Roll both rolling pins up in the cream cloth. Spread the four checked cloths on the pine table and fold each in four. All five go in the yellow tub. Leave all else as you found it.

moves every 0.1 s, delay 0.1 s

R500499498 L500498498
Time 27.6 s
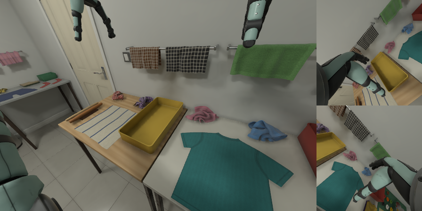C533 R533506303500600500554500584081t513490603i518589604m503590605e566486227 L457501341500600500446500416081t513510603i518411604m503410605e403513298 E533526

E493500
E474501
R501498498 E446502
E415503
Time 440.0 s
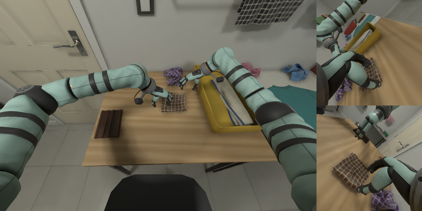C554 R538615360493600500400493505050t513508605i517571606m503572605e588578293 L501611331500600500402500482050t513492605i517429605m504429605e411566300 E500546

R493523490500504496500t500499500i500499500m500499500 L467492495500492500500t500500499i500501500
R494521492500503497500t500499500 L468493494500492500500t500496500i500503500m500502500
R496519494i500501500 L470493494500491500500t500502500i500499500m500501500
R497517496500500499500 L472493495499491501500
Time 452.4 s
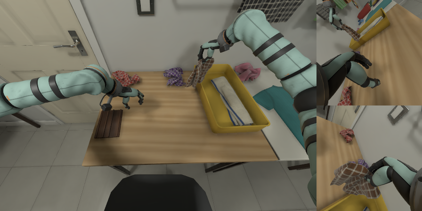C553 R552581371500600500443500582000t513539601i518549605m503546604e600558292 L472605327500600500413500451044t513489605i517432605m504433605e385558285 E500546

Ri498478489
hold
hold
hold
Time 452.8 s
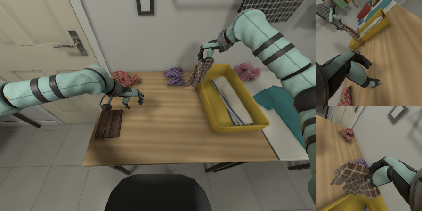C553 R552581371501600500443500582000t513539601i519549605m503546604e601558292 L472605327500600500413500451044t513489605i517432605m504433605e385558285 E500546

hold
hold
hold
hold
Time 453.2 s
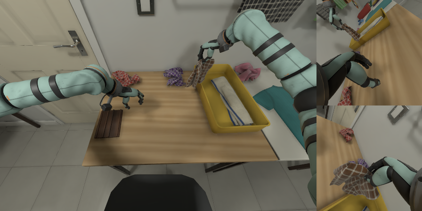C553 R552581371501600500443500582000t513539601i519549605m503546604e601558292 L472605327500600500413500451044t513489605i517432605m504433605e385558285 E500546

hold
hold
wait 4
R507498503500503501500
R514498508500507501500
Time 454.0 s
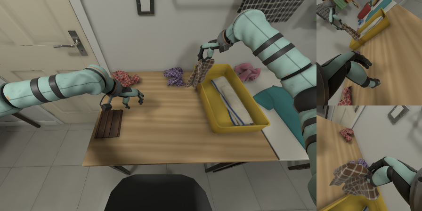C553 R552581372500600500444500583000t513539601i519549605m503546604e601558292 L472605327500600500413500451044t513489605i517432605m504433605e385558285 E500546

R521499513501511501500
R525499516502513501500
R526498517503513501500
R525498517504513500500
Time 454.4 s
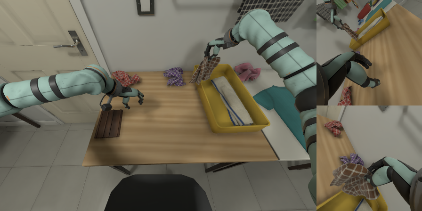C553 R562581378499600501459498591000t513539601i519549605m503546604e601558292 L472605327500600500413500451044t513489605i517432605m504433605e385558285 E500546

R523499517505512500500
R522499517505512501500
R521500518505511501500
R520502519506511501500
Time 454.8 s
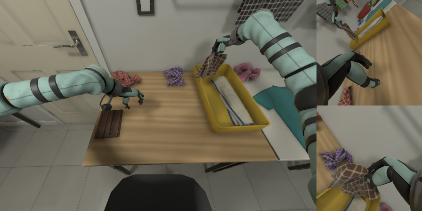C553 R572582387498600508476492597000t513539601i519549605m503546604e600557292 L472605327500600500413500451044t513489605i517432605m504433605e385558285 E500546

R520507521508511501500i497479490
R520512521509510501500
R515517516508508500500
R511520510508506500500t504524486
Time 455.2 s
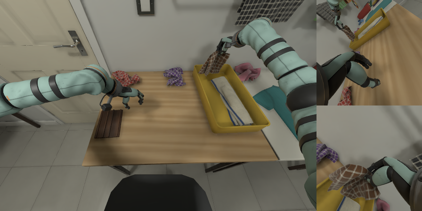C553 R581586397498598519492481598000t513539601i519549605m503546604e598559294 L472605327500600500413500451044t513489605i517432605m504433605e385558285 E500546

R506524501506504500500
R502527493504502500500m501491495
R500528489503501500500i497478489m501490495
R500528487503501500500
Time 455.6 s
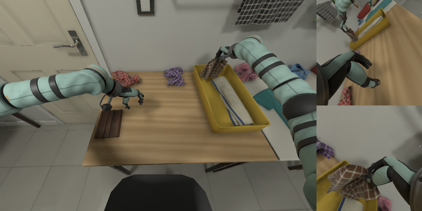C553 R584598397499596526497474596000t513540602i519549605m503546604e599566291 L472605327500600500413500451044t513489605i517432605m504433605e385558285 E500546

R500526483503500500500
R500524480503500500500
R500522478503500500500t504525485
R500520476503500500500
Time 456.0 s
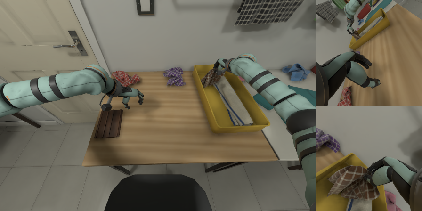C553 R584610390500595531497469595000t513539602i519549605m503546604e605574284 L472605327500600500413500451044t513489605i517432605m504433605e385558285 E500546

R500520475503500500500
R500520475503500501500
R500518475503500501500
R500517474
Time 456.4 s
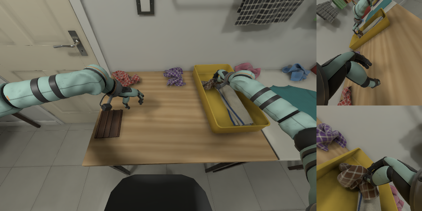C553 R584620380499593536498464593000t513540602i519549605m503546604e610582274 L472605327500600500413500451044t513489605i517432605m504433605e385558285 E500546

R499517473501499500500
R499516475
R500513480
R500508485
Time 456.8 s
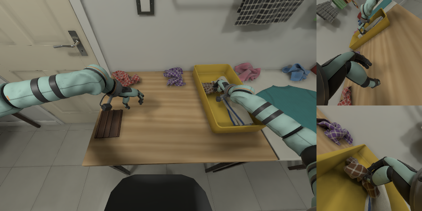C553 R584627370499593537497463593000t513540602i519549605m503546604e614588264 L472605327500600500413500451044t513489605i517432605m504433605e385558285 E500546

R500503492
R500500497
hold
hold
R499498497
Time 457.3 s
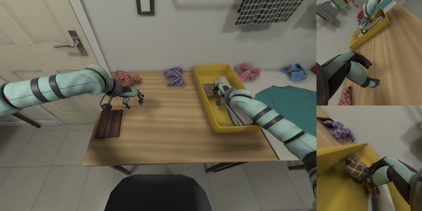C553 R584629366499593537497463593000t513540602i519549605m503546604e615589260 L472605327500600500413500451044t513489605i517432605m504433605e385558285 E500546

R499499494
R500499491
R500499489
R500500489
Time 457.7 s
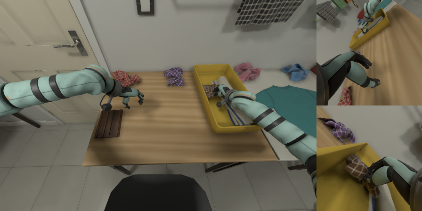C553 R584629363499593537497463593000t513540602i519549605m503546604e616590258 L472605327500600500413500451044t513489605i517432605m504433605e385558285 E500546

R500502489e503500494
R499501491e502500496
R499500494e500501497
R499499497e500501499
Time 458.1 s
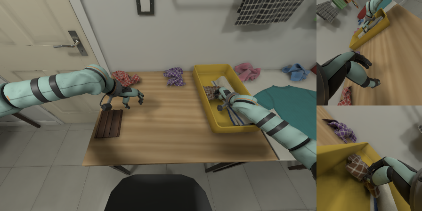C553 R584631359499593537497463593000t513540602i519549605m503546604e617590255 L472605327500600500413500451044t513489605i517432605m504433605e385558285 E500546

R500499498e499501501
Re499500501
hold
Rt504524485m501490495
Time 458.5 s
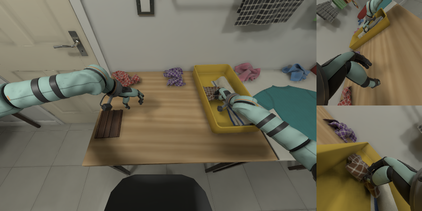C553 R584631359499593537497463593000t513540602i519549605m503546604e617590254 L472605327500600500413500451044t513489605i517432605m504433605e385558285 E500546

R499499497t502517491i498483493m501493497
R499499496498500500500t500502499i498493497m500499499
R499499496497501500500t499489503i498503500m500506501
R499499496496500499500i495502500m500504500
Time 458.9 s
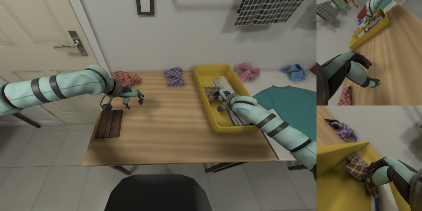C553 R584631358499594535497465594000t513539602i521548605m504547605e617590254 L472605327500600500413500451044t513489605i517432605m504433605e385558285 E500546

R499499495495500499500t500483502i497508500m500509500
R500499494495500500500t500493501i499503500m500502500
R500499494496500500500t500492500i500507500m500506500
R500499495496500500500t500498500i500502500m500502500
